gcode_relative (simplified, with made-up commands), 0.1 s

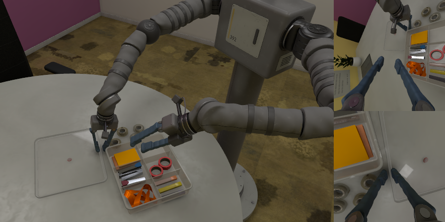R 712 -120 16, 17 -5 -98, 94 -28 18, 12. L 684 143 258, 57 -55 -62, -62 21 -76, 35. Camera 1000 661 916, -47 -59 -65, -81 59 5

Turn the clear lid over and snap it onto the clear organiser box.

T1 G91 G1 X0.0 Y-0.1 Z-1.0 A0.0 B0.0 C0.0 S0.3
